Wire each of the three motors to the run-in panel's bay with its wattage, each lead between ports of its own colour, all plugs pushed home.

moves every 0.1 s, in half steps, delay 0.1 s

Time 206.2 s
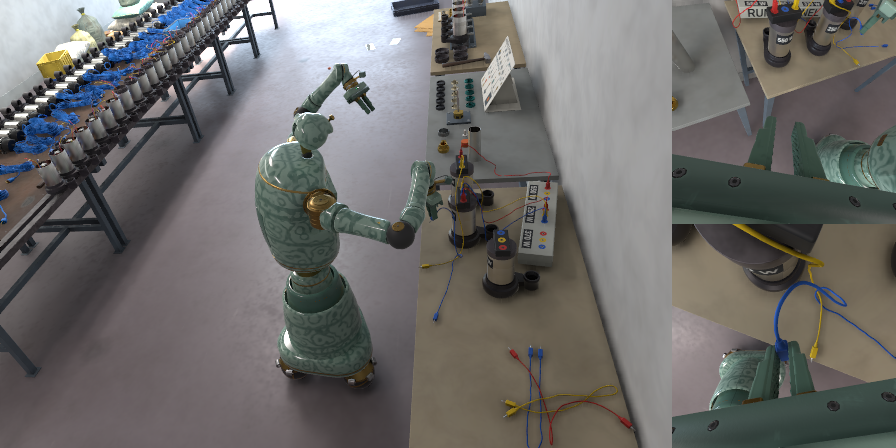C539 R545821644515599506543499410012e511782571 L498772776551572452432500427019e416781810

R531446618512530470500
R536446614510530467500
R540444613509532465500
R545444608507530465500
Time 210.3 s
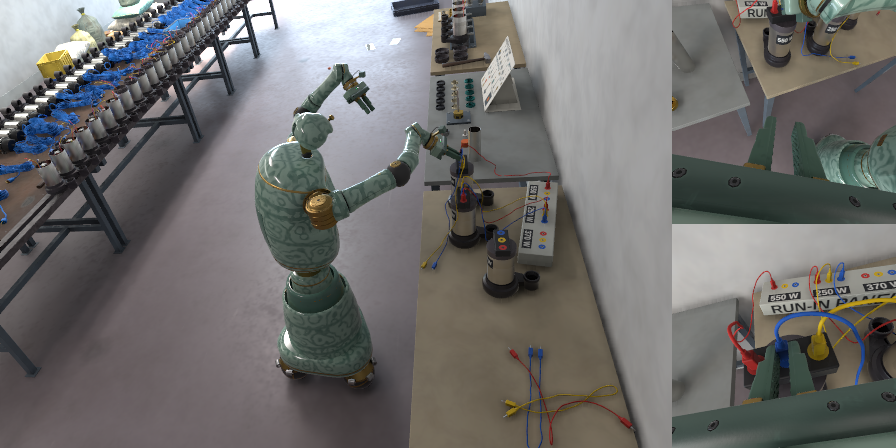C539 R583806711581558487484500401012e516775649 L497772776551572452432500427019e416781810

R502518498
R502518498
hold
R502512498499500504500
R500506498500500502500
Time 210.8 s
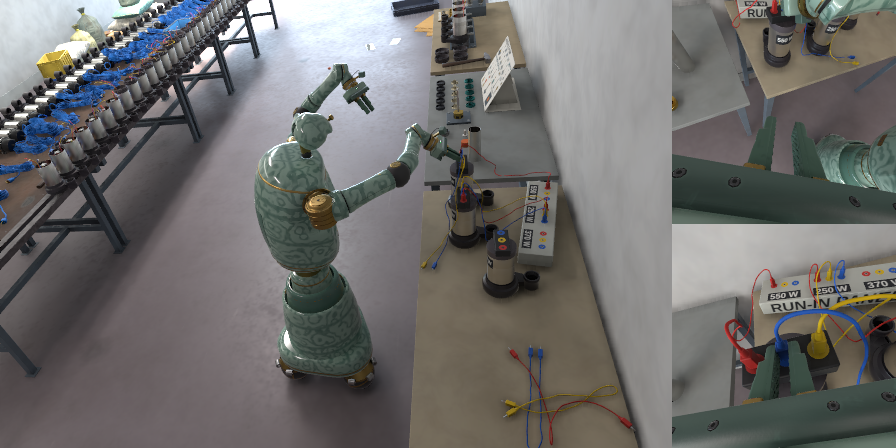C539 R583807711581558487484500401012e516776649 L497772776551572452432500427019e416781810

R498502500500500500500
R498498500
R498498500498500500500
hold
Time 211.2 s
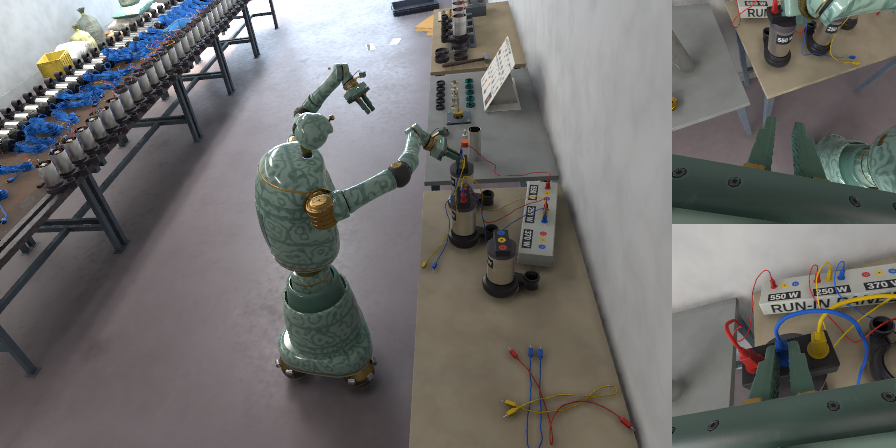C539 R583807711581558487484500401012e516776649 L498772776551572452432500427019e416781810

hold
hold
R498496498500502500510
R498496498500502500508
R498498500
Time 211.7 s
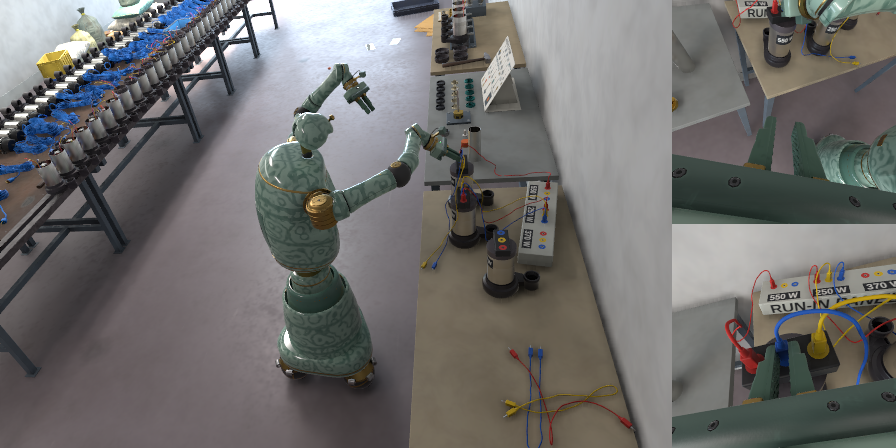C539 R583807711581557486484499401022e516775650 L498772776551572452432500427019e416781810

hold
R496498499
R479490502e501486494
R463480503502498500500
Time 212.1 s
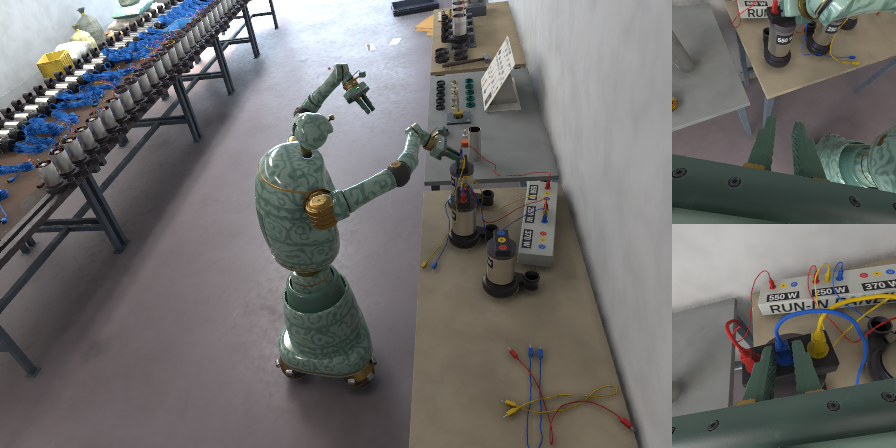C539 R583807711581557486483499401020e516775650 L498772776551572452432500427019e416781810

R448466494501494504500
R442464481502490511500
R444500451502480523500
R450542421500470535500
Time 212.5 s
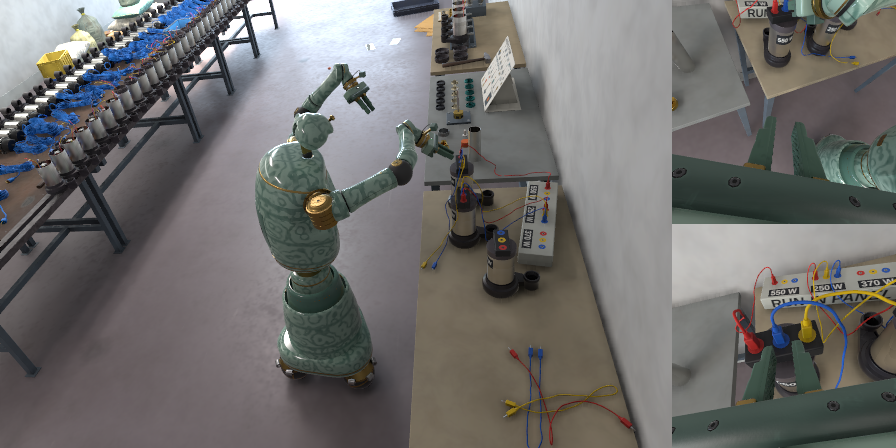C539 R573801710579560491488500401020e518770643 L497772776551572452432500427019e416781810

R453564404499464540500
R451568401496464542500
R449566403494464542500
R449568401490462541500
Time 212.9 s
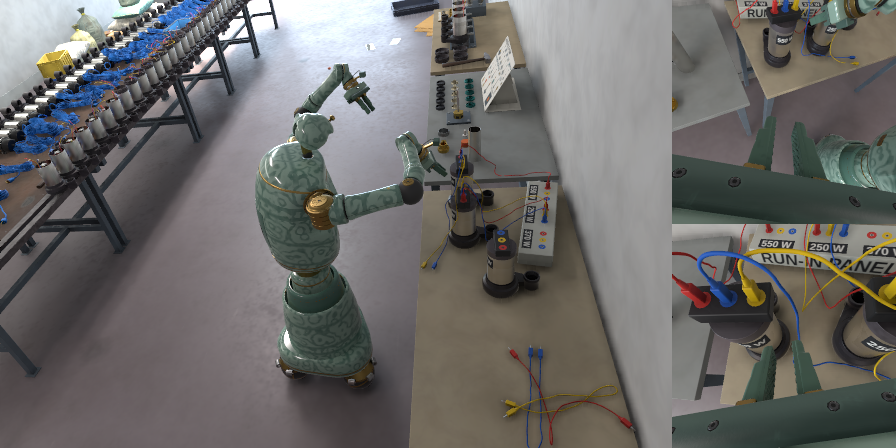C539 R561814689558581509516499401020e524778609 L498772776551572452432500427019e416781810

R450568399489462539500
R450566399487464538500
R448564397482464539500
R448564395481462537500
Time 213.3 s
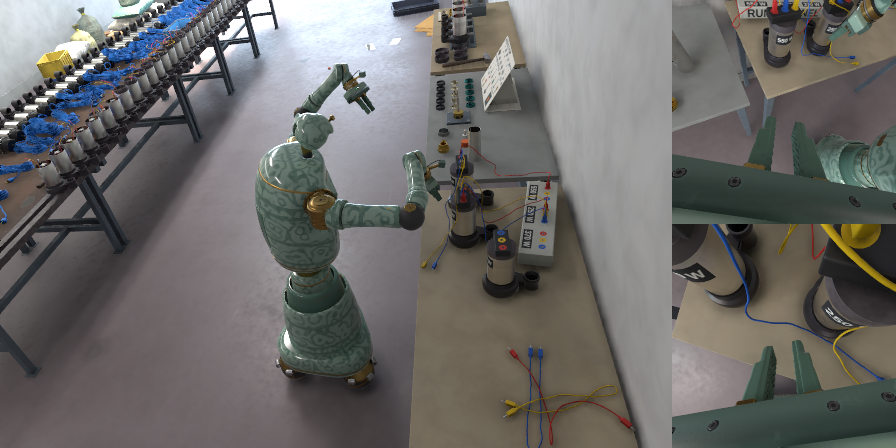C539 R552826671534593514540499408020e521784592 L498772776551572452432500427019e416781810

R449564393477462534500
R451564393475464534500
R451562393474464532500
R453560394472464529500
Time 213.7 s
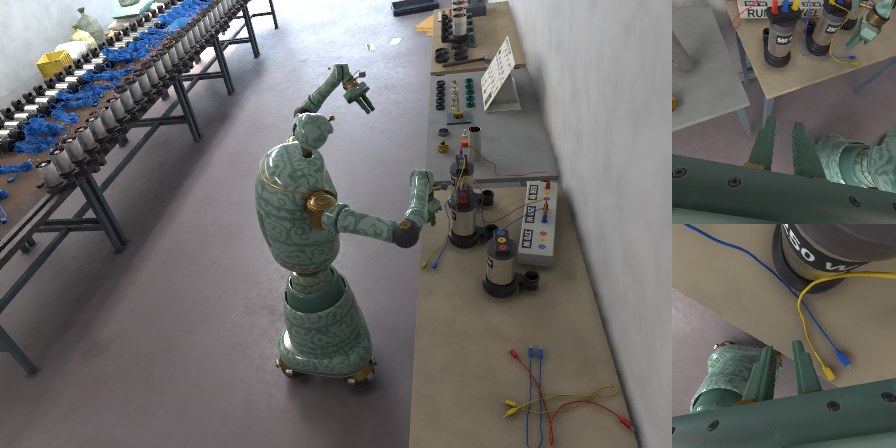C539 R540842645504600502566499425020e513789574 L498772776551572452432500427019e416781810

R457552402473466525500
R463546414476470522500
R473534436481478515500
R482524454486486510500
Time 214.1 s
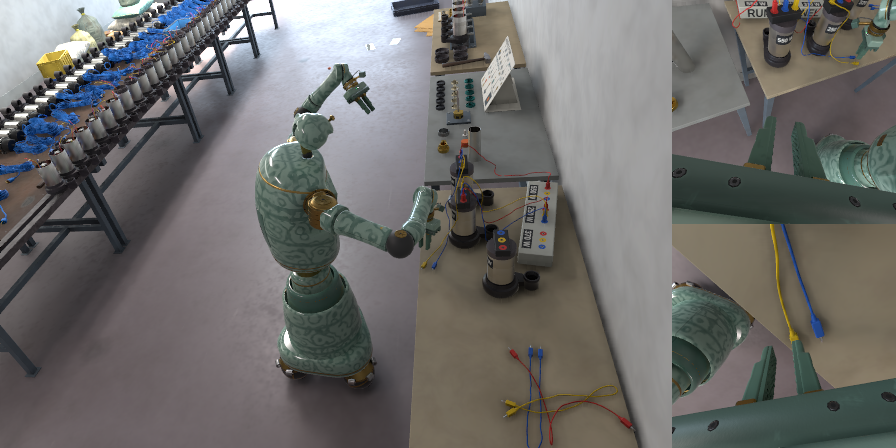C539 R532851628489598485580500441020e509791569 L498772776551572452432500427019e416781810

R490512476491492504500
hold
hold
hold
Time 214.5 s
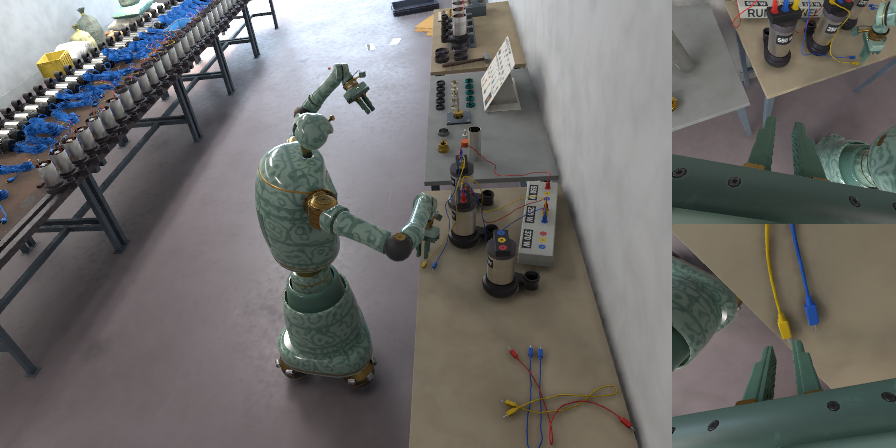C539 R530855622487597478585500447020e508792568 L498772776551572452432500427019e416781810

hold
R501516496
R503534494
R503542494
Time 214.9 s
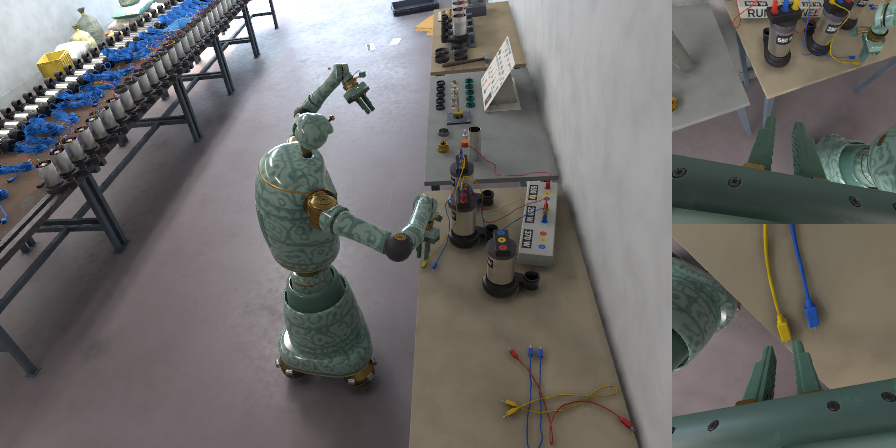C539 R530857621486597478584500446020e508792568 L497772776551572452432500427019e416781810

R501538496
R500532498
R500524500
hold
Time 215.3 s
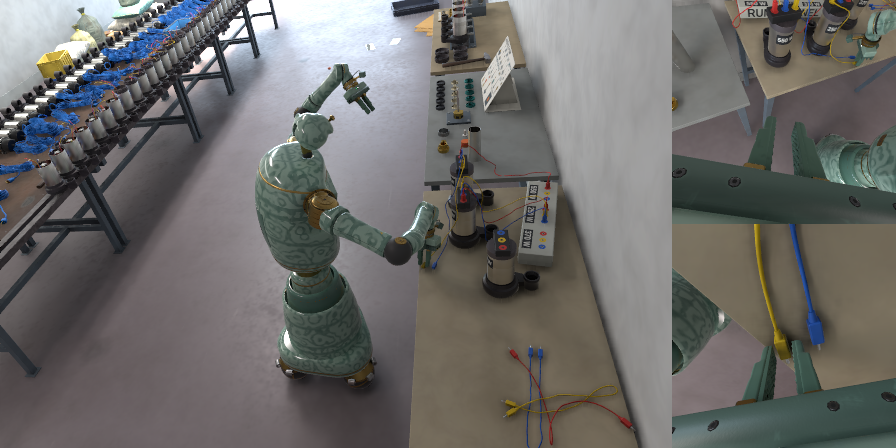C539 R530865621486597478584500446020e508797568 L497772776551572452432500427019e416781810

R498502500
hold
R500500500500500500480
hold
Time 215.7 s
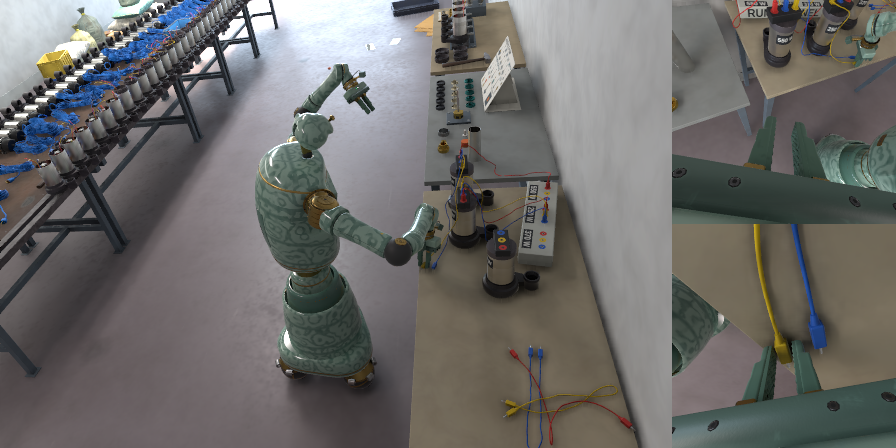C539 R530866621486597478584499446019e507798569 L497772776551572452432500427019e416781810

hold
hold
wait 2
R500498490500492500500
R502498480500482500500
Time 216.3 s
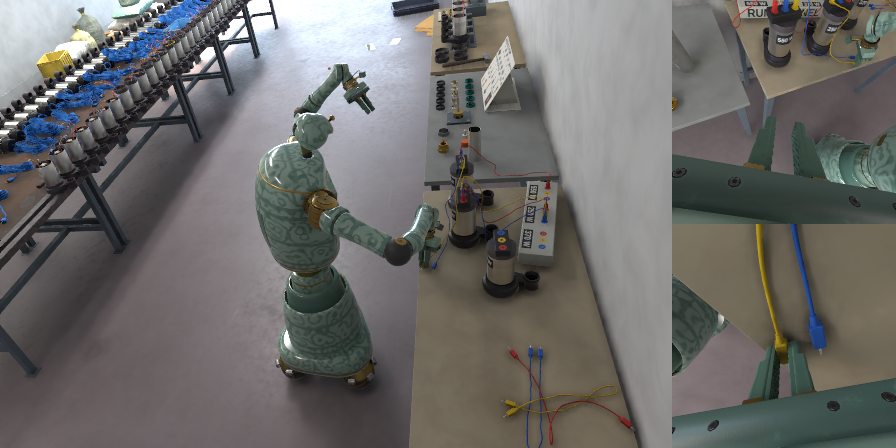C539 R530866621487597478585500447012e508798569 L498772776551572452432500427019e416781810

R503496474500474500500
R506496471500472500500
R506496469500470500500
R504496468500470502500
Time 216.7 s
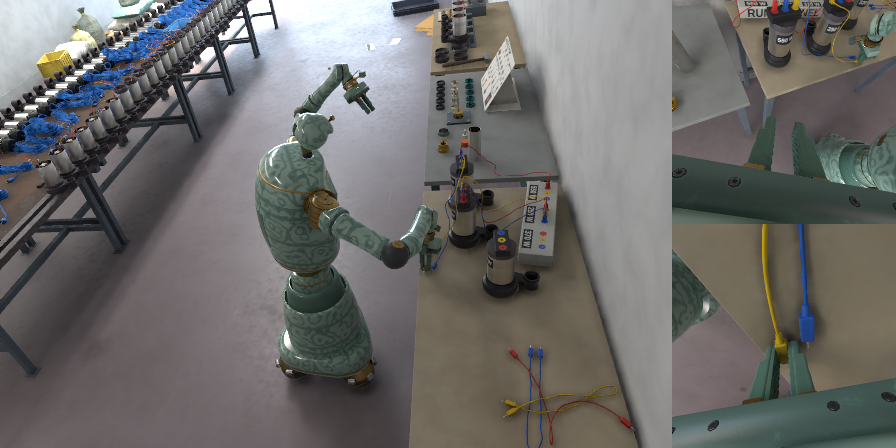C539 R531866615491597476593500464012e505797565 L498772776551572452432500427019e416781810

R506496469500470500500
R506496469500470500500
R506496469498470500500
R506498469498470500500
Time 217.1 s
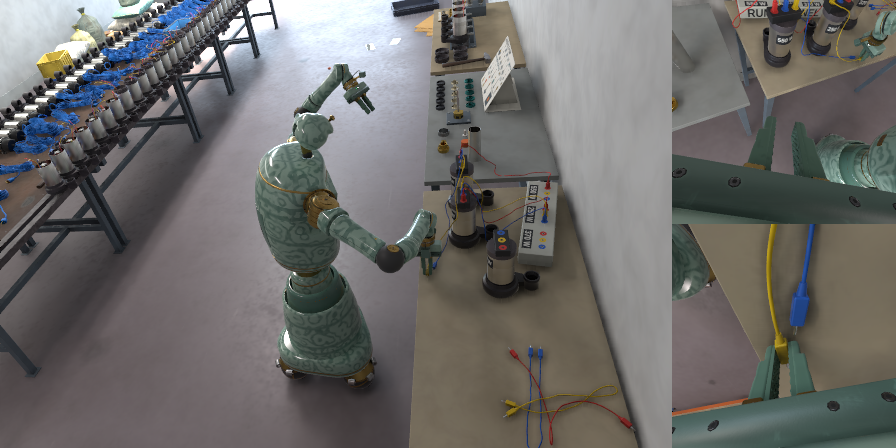C539 R533865608496597474599500486012e501797561 L498772776551572452432500427019e416781810

R506498469500470500500
R504498470500470500500
R504498470500470500500
R506500471500472500500
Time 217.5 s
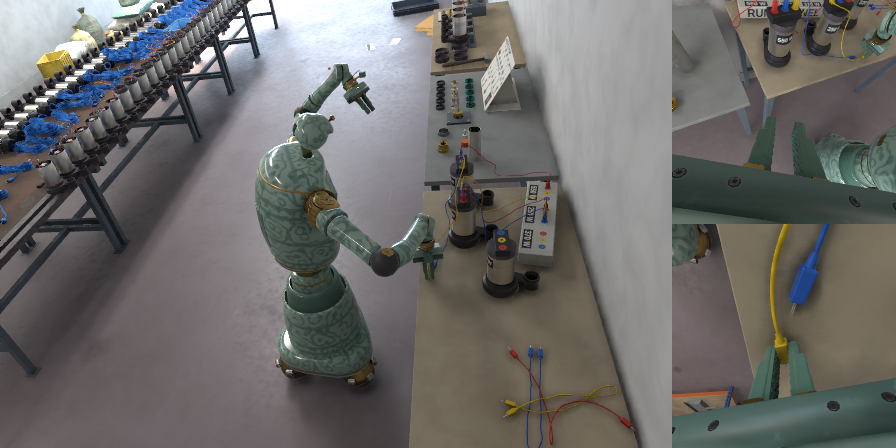C539 R534865602502596474600500509012e496796556 L498772776551572452432500427019e416781810

R506500471500472500500
R506500471500470500500
R506500469500470500500
R506500471500470500500
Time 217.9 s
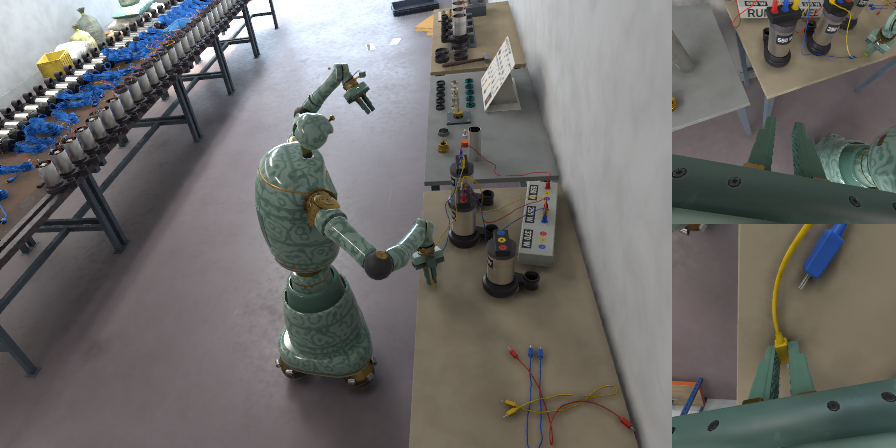C539 R535865595508597475595500531012e491795552 L498772776551572452432500427019e416781810

R506502471500470500500
R504502470500470500500
R506500471500470500500
R505500472500472500500
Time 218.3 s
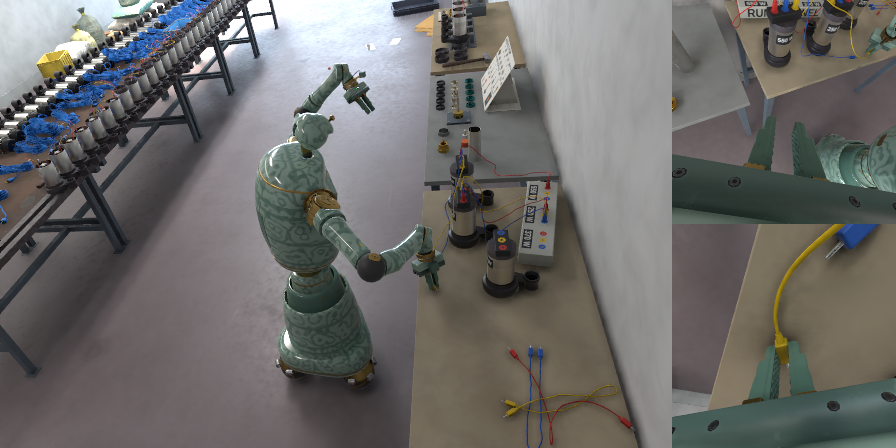C539 R536865589513597478586500552012e485792548 L498772776551572452432500427019e416781810

R505500474500476498500
R502500480500480500510
R500500490500488500500
hold
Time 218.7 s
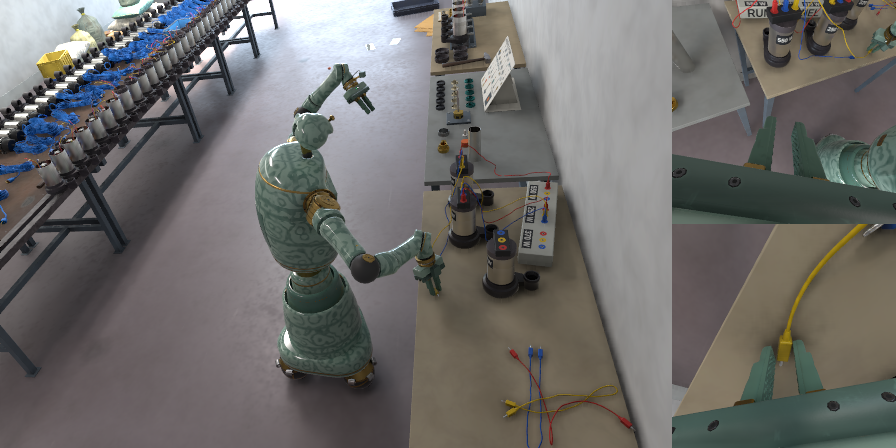C539 R537866584517597480576500565022e481790545 L497772776551572452432500427019e416781810

R500500500
hold
hold
hold
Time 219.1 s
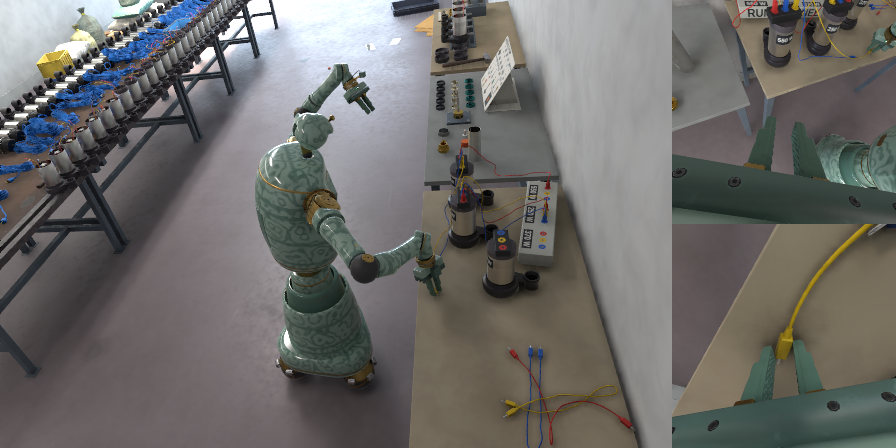C539 R537866584517597480575500566022e480790545 L498772776551572452432500427019e416781810

hold
hold
R500500502
hold
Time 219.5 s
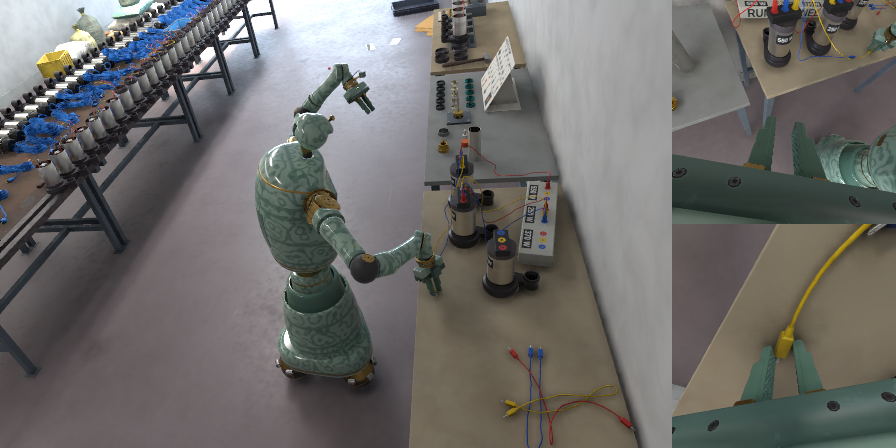C539 R537866584517597480576500566022e480790545 L498772776551572452432500427019e416781810

hold
hold
hold
R498476500500500500497
R498452502502502502500
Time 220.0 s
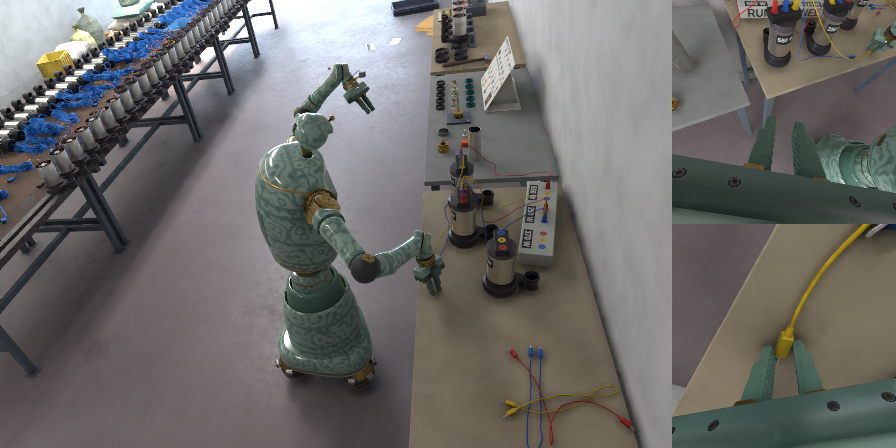C539 R537865584517597480575500566022e480790545 L498772776551572452432500427019e416781810

R496430509507516505500
R497418518515530509500
R496414524520542512500
R494414529524548515500
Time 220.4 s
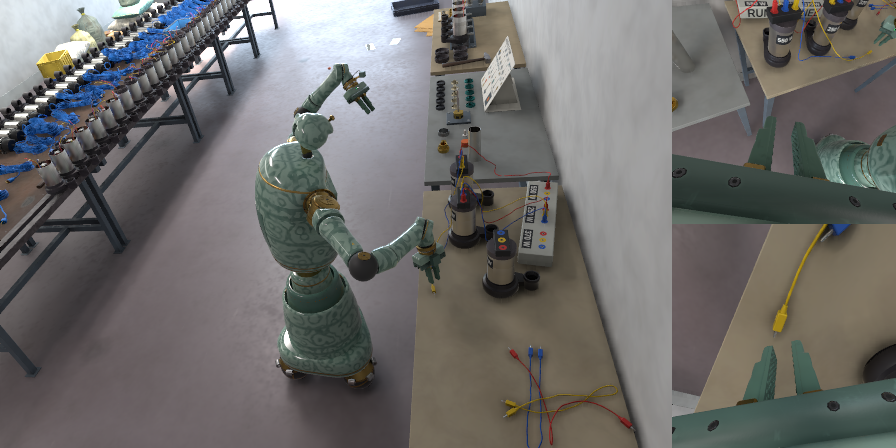C539 R537850587510598486584499554019e480787544 L498772776551572452432500427019e416781810

R494414533526550513500
R496414534529552509500
R498412532529552507500
R500412533529552506500
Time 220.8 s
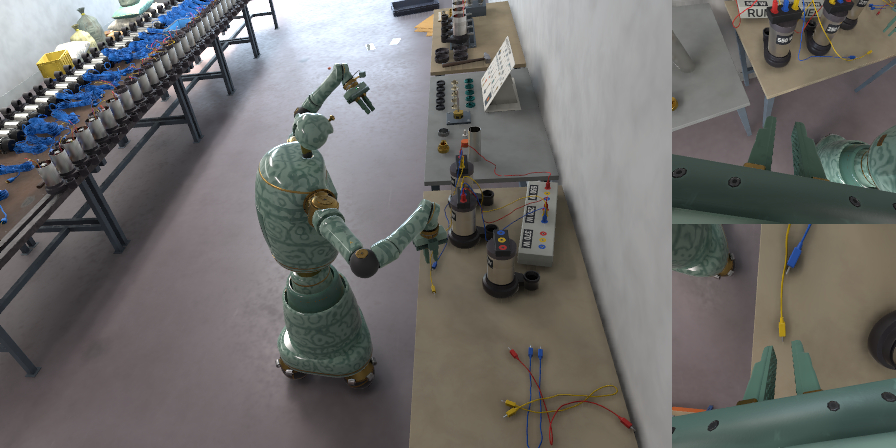C539 R536831594500600504598499518019e481784545 L498772776551572452432500427019e416781810

R502412533530550502500
R502412533529550497500
R502412533529550495500
R504410533530550493500
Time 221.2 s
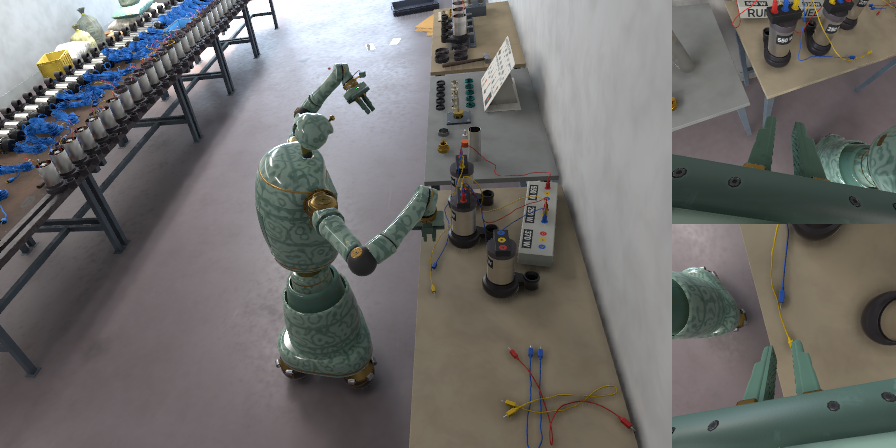C539 R536812601506597524598499480019e480781544 L498772776551572452432500427019e416781810

R506410532528552489500
R507410530527552487500
R507410528525550484500
R507412526523548484500
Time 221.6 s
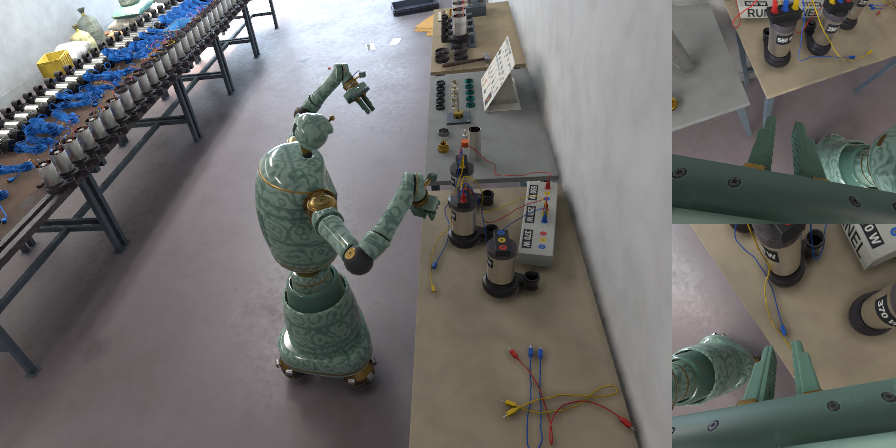C539 R538790608529588538580499441019e477778543 L497772776551572452432500427019e416781810

R508420524519544483500
R507430520517538485500
R506446513513530486500e511488506
R504460509508522489500e509490504
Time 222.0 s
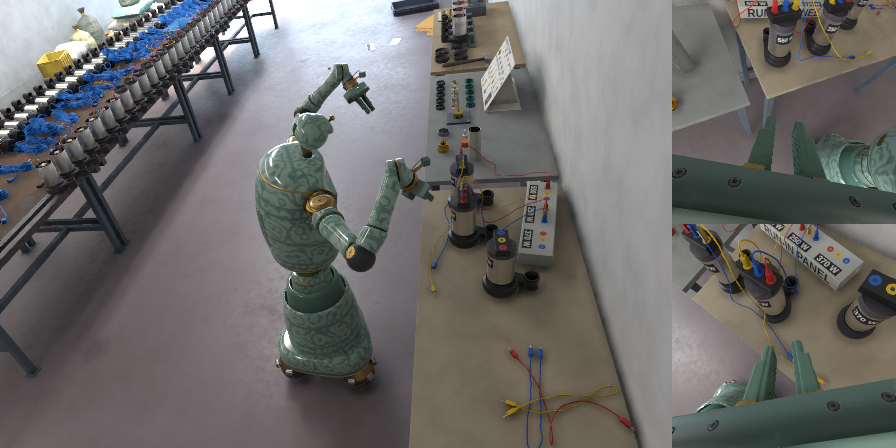C539 R540775612550578537560500420019e480776544 L498772776551572452432500427019e416781810

R501480504e506494503
R500494502502502498500e502498500
Re498500500
R498500500500500500500
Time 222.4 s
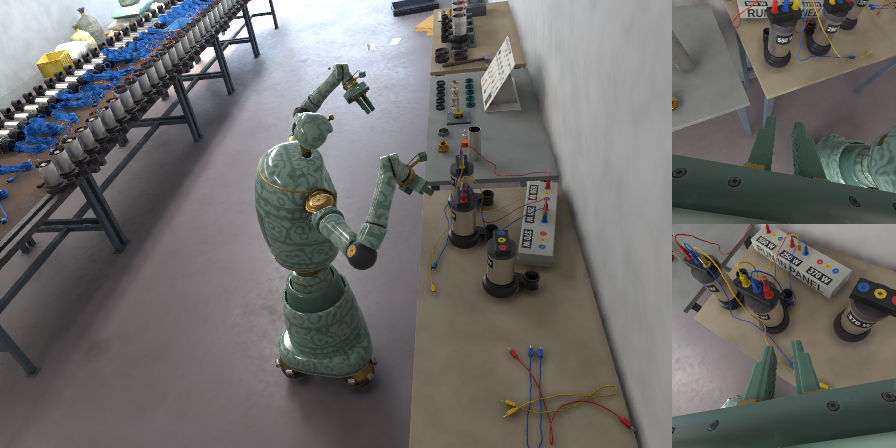C539 R540773613553576536556500417019e480775545 L498772776551572452432500427019e416781810

R498500500
hold
B502502494
B506505484
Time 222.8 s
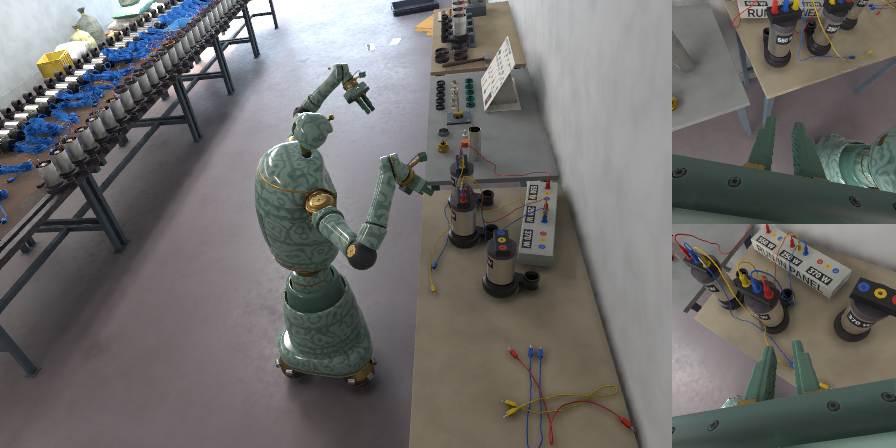C539 R540773612553577536556500417019e480775545 L498772775550572452431500427019e417781811

B510509472
B514512461
B517515451
B520518442
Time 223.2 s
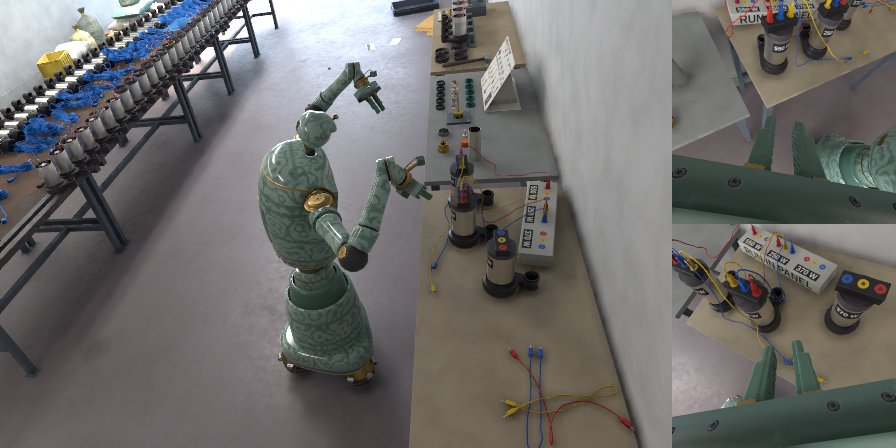C539 R538773606556577531548500412019e473775544 L511772772546572448425500434019e430781814

B523520434
B526522428
B527523426
B528524423
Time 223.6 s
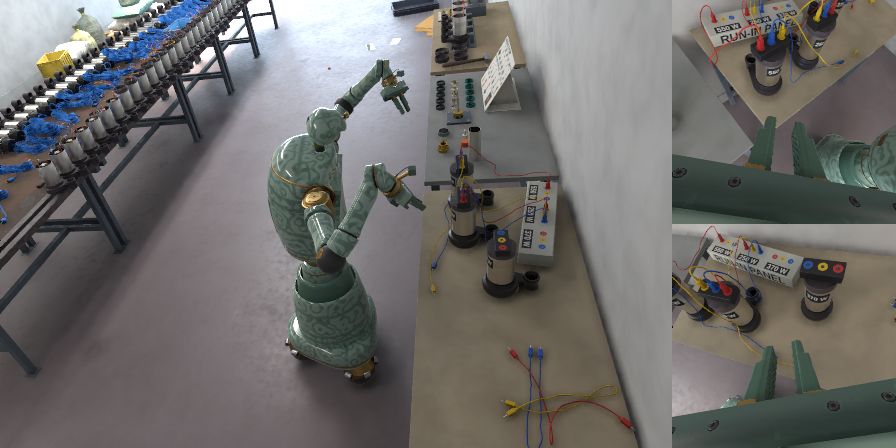C539 R531773592561577519529500404019e456775544 L538772760534572440413500450019e465781817

B528523422
B528523422
B527522426
B525521430
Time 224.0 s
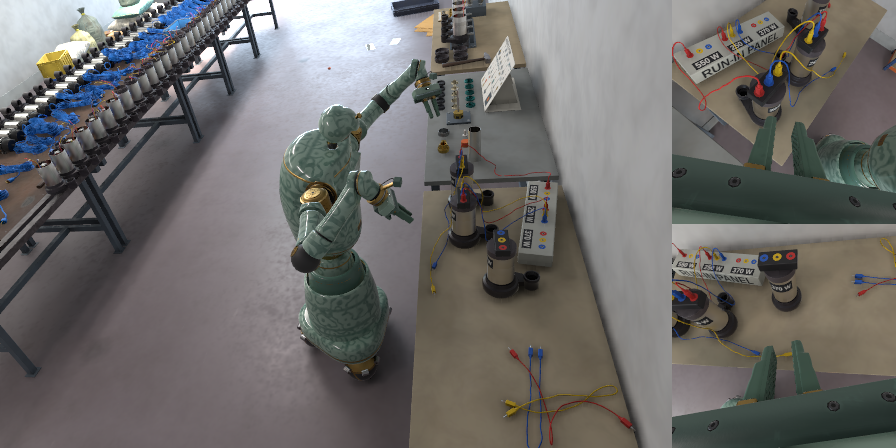C539 R518773576564577503504500400019e431775550 L569772737517572433403500475019e518781809

B523520436
B520518444
B516514455
B513511464
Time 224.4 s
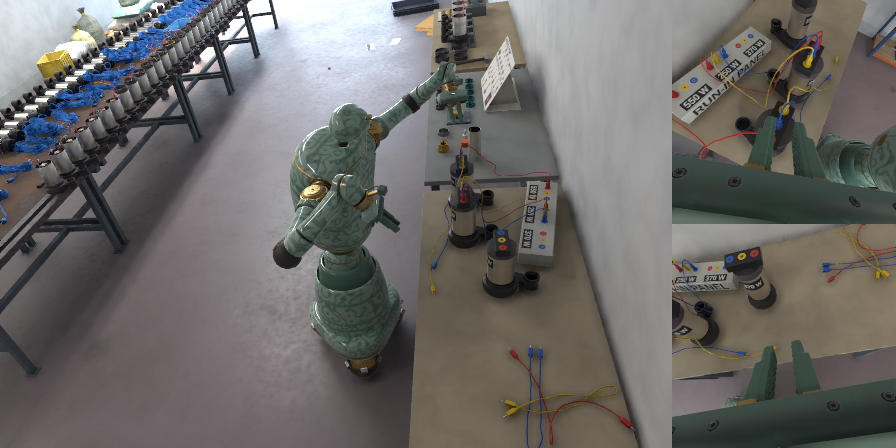C539 R509773569564577492488500401019e420775556 L584772720507572431401500490019e542781801

B509508475
B505504486
hold
hold
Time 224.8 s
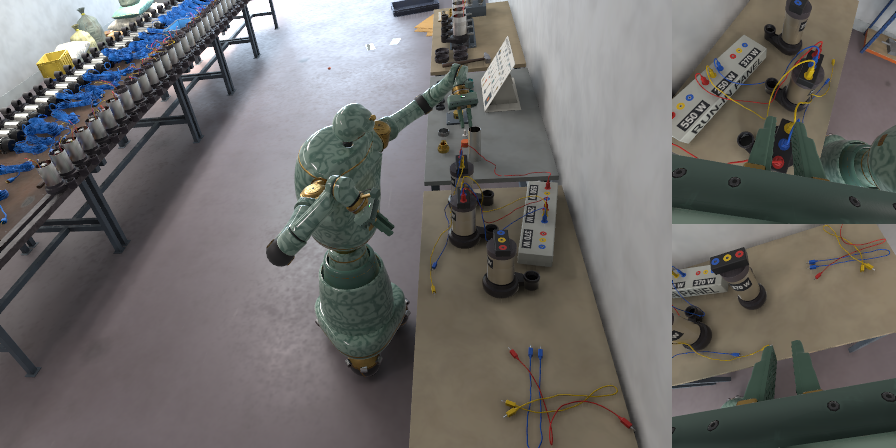C539 R505773566563577488482500402019e414775560 L590772711502572431400500497019e556781794

hold
hold
hold
hold
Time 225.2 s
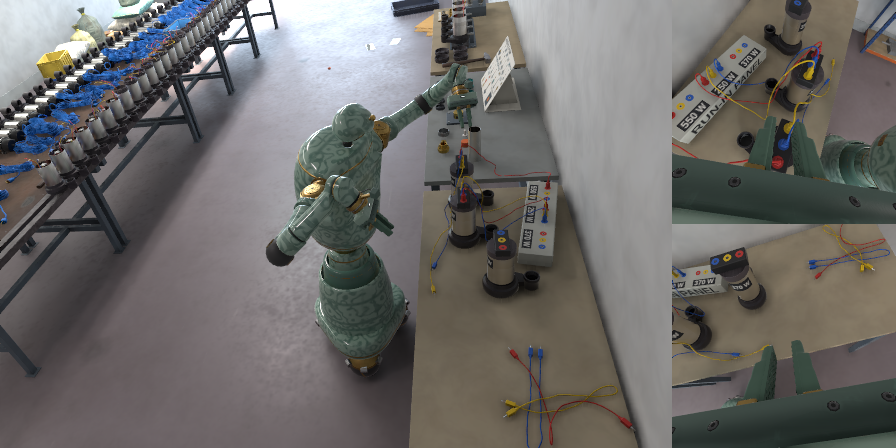C539 R505773566563577488482500402019e414775560 L589772712502572431400500496019e556781794

hold
L494498479502506500500
L490498453502514500500
L485498426504522499500
L481500407506526499500
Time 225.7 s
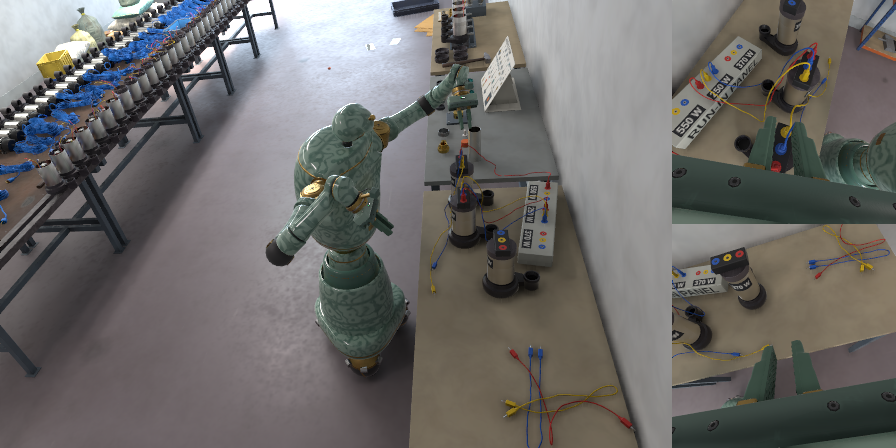C539 R505773566563577488482500402019e414775560 L588772707499572431400500501019e560781789

L476502390508532500500
L474506379509536498500
L474510379511538496500
L471516381511540496500
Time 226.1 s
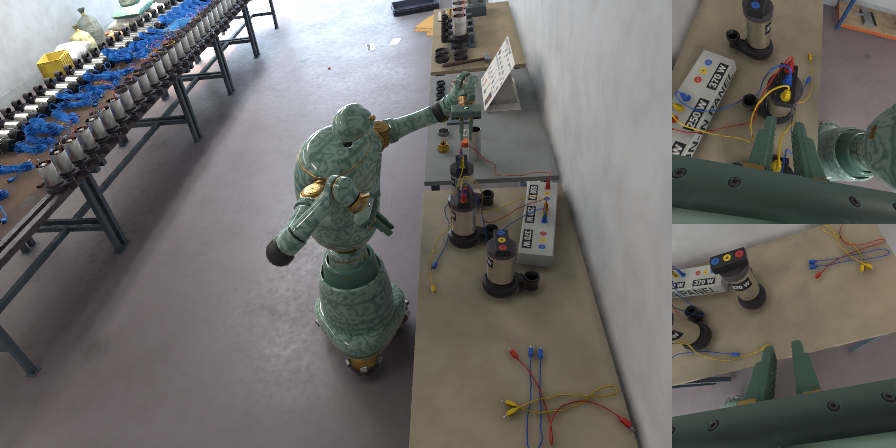C539 R505773566563577488482500402019e414775560 L584773684484577438403500524019e573781767

L469522382513542494500
L469530384514544490500
L468538388517546487500
L465546392517548485500e487490363
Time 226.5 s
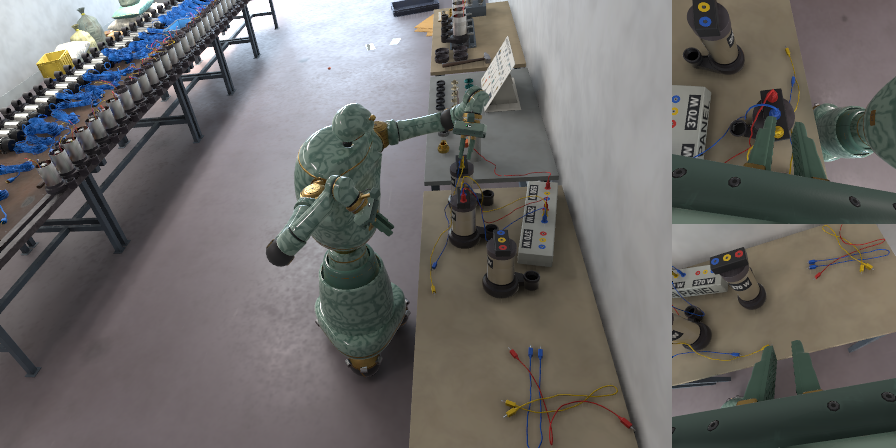C539 R505773566563577488482500402019e414775560 L577777659470584454416499553019e579777739

L466550400515550483500e475494371
L466556408514550480500e466496378
L466558420514550478500e459496393
L465562428513550476500e455498404
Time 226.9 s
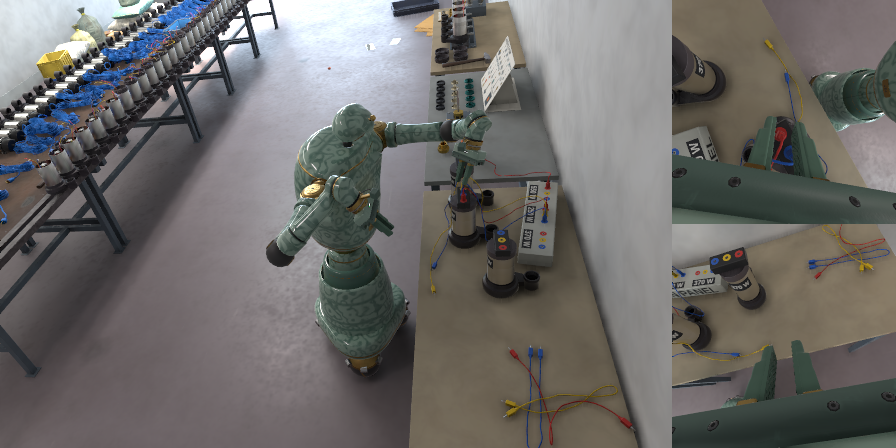C539 R505773566563577488482500402019e415775560 L569790635469593480445499583019e571774705

L467564437509550475500e456504421
L468564443507550475500e456512431
L468564451505550474500e458524439
L470564456503550472500e462528452
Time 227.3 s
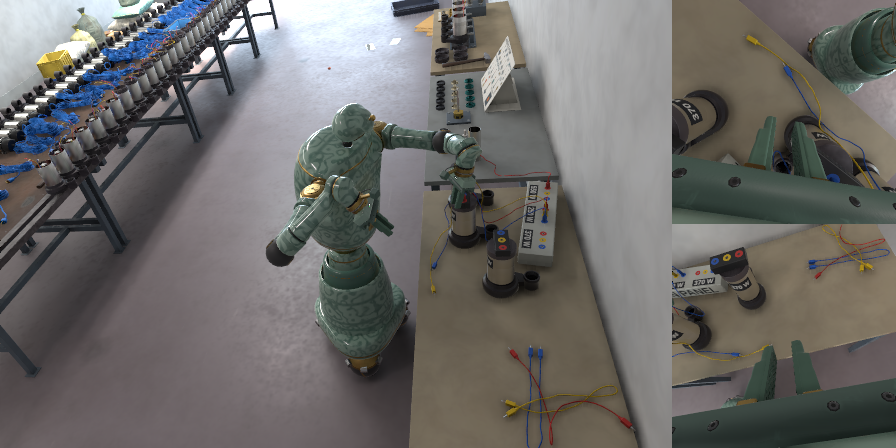C539 R505773566563577488482500402019e414775560 L561803621482598497480499598019e561776689

L469562462499550471500e470536464
L466562465497552473500e477540473
L469560470495550475500e483542483
L469558472493550474500e486550489
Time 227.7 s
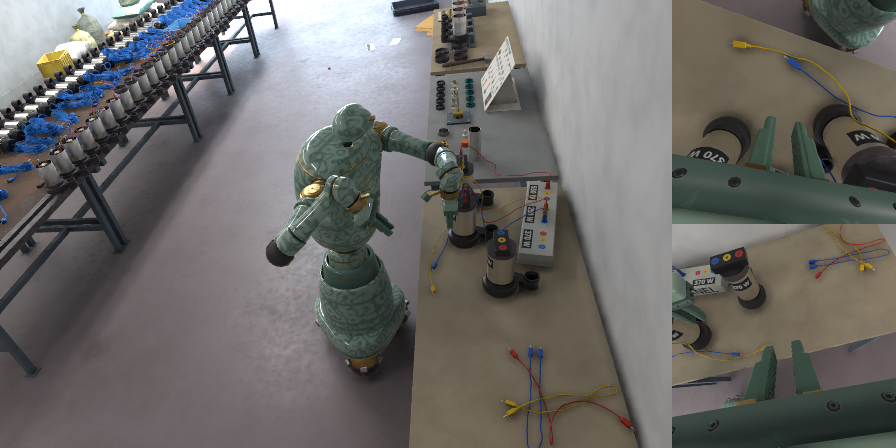C539 R505773566563577488482500402019e414775560 L554817613502600500518500598019e555784682

L466554475490550476500
L466552475488550475500
L468550478486550477500
L467550480484552479500
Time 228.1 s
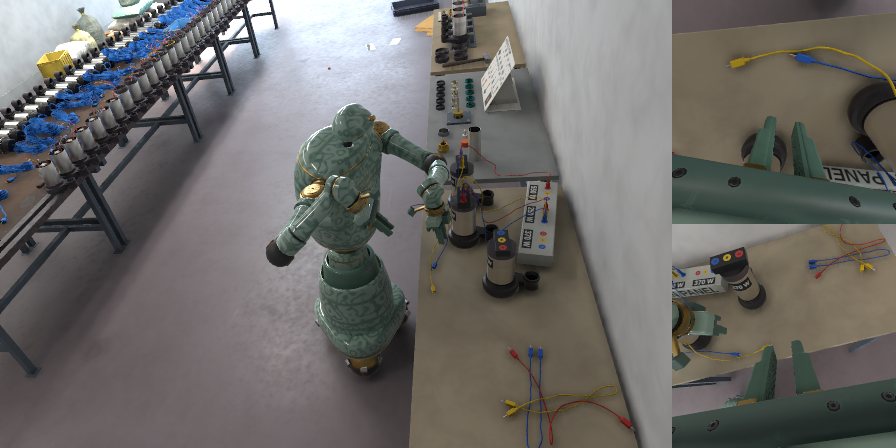C539 R505773566563577488482500402019e414775560 L548827608517598490549500587019e553793681

L467548482483550481500
L465546481481550482500
L465542481479552484500
L466540484478550486500
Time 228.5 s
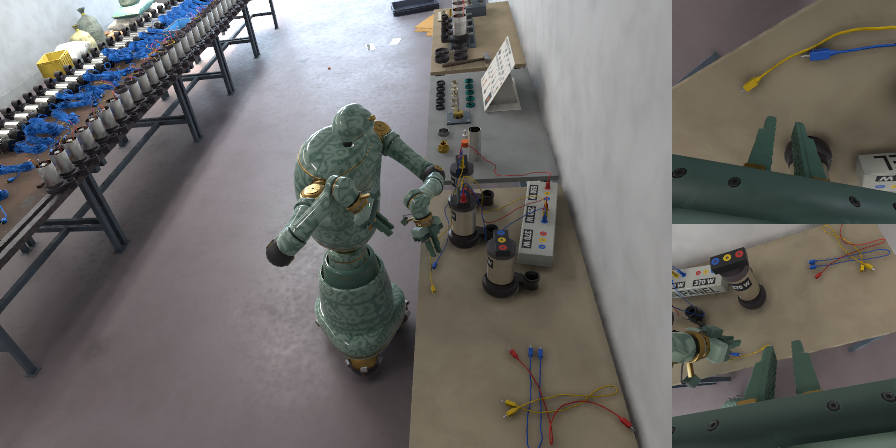C539 R505773566563577488482500402019e414775560 L540838603524592470578500562019e551808685

L470534486479546490500
L474528489481540492500
L477522492485530495500
L485514493490520498500
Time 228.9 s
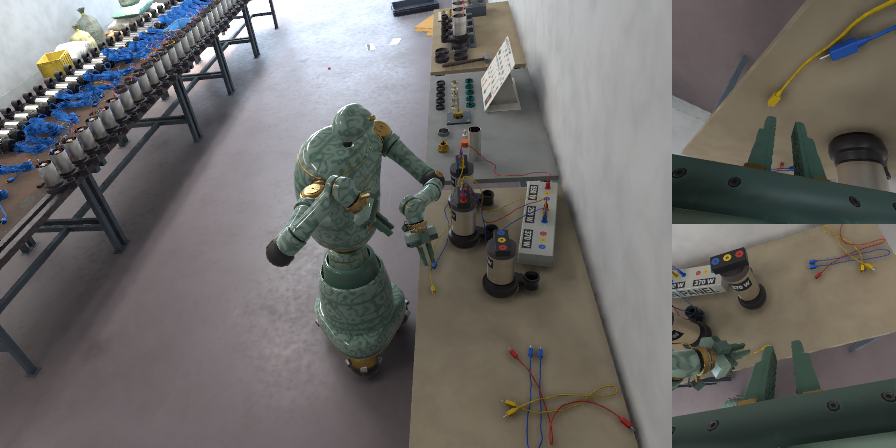C539 R505773566563577488482500402019e414775560 L533846600516584448596500530019e552820693

L493508497494510499500
L496502499498504500500
hold
hold
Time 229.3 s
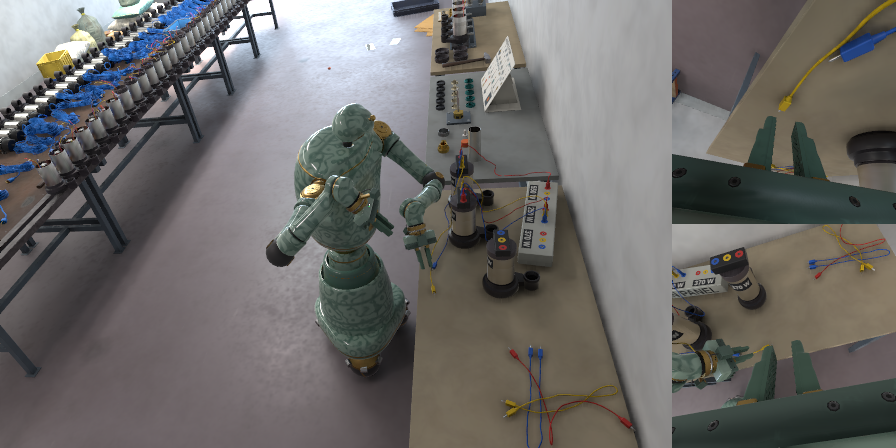C539 R505773566563577488482500402019e414775560 L532848599513582444597500523019e552821694

hold
hold
L504514489500506500500
L509532475500514500500
L513544464500520500500
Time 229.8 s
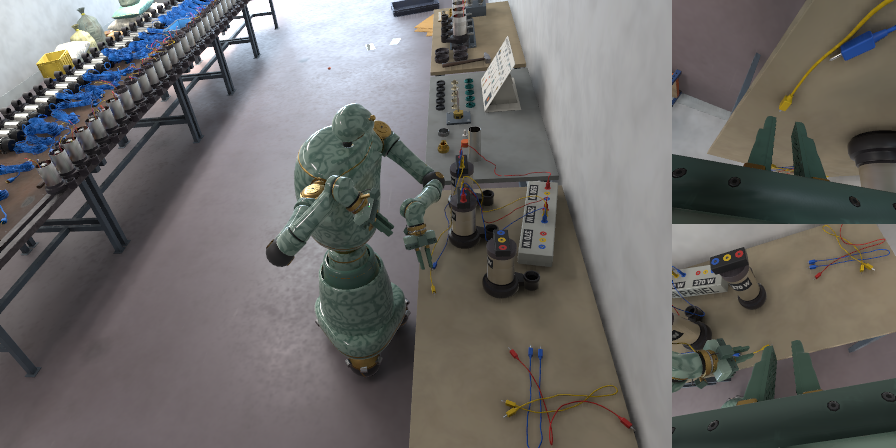C539 R505773566563577488482500402019e414775560 L532849598512582444598500521019e552821694

L514548460500524500500
L511548463498520500500
L507544471498514500500
L503536482
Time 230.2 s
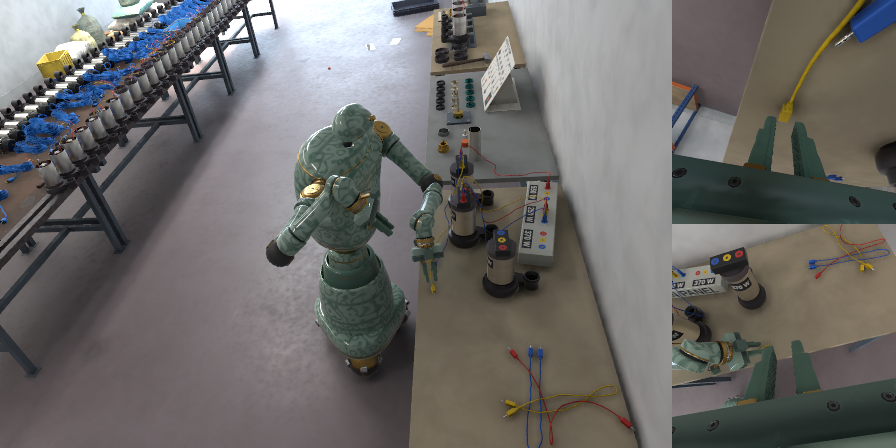C539 R505773566563577488482500402019e414775560 L534859590504582443600500506019e549821691

L500524490
L501514496
hold
hold
